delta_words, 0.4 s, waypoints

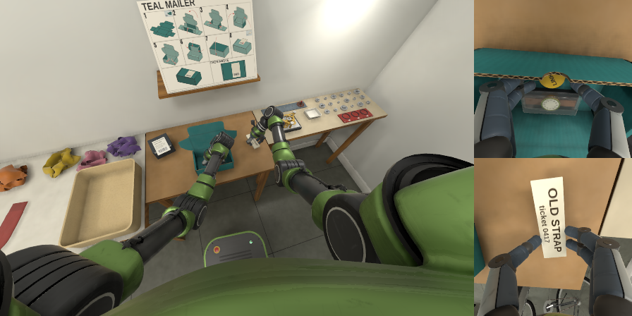R 111 798 593, -5 99 11, 90 0 44, 36, tips 0 -26 145, 12 26 146, -12 27 146. L -132 822 448, -1 100 6, -97 0 -24, 53, tips 0 36 145, 12 -34 146, -12 -35 147. Base. Camera 851, 0 86 51, 100 0 0

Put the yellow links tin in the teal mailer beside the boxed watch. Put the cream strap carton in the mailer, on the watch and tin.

R left 5 up 26 near 48 cw 3 close 15t500505499i500495499m500497499 L up 65 tipaway 15 tipleft 4 open 1i500499501m500500500 B500500500
